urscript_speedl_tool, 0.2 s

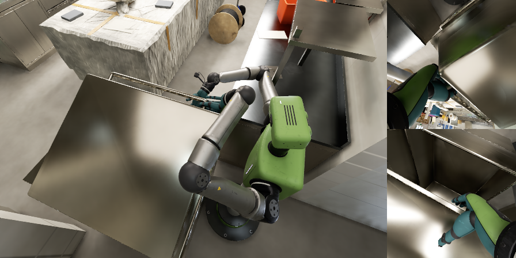R -37 781 652, -64 -16 -75, -15 99 -8, 96, tips 15 -12 123, 21 106 124, 4 106 125, -13 107 122, -28 104 102. L 41 627 537, -90 25 36, -35 -90 -26, 4, tips 15 -39 125, 21 -59 126, 4 -57 126, -13 -63 122, -27 -53 109. Camera 2007, 0 84 55, 100 0 0

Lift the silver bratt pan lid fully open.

speedl(in_tool([-0.008, -0.078, 0.038, 0.04, 0.00, -0.06]), a=5) # right
rq_move(0) # right
set_thumb([0.000, 0.000, 0.000]) # right
set_index([0.000, 0.000, 0.000]) # right
set_middle([0.000, 0.000, 0.000]) # right
set_ring([0.000, 0.000, 0.000]) # right
set_little([0.000, 0.000, 0.000]) # right
speedl(in_tool([0.019, 0.088, 0.004, -0.08, -0.04, -0.09]), a=5) # left
rq_move(254) # left
set_thumb([0.010, -0.087, -0.041]) # left
set_index([-0.004, 0.057, -0.023]) # left
set_middle([0.000, 0.029, -0.010]) # left
set_ring([0.001, 0.005, -0.006]) # left
set_little([0.000, 0.000, 0.000]) # left
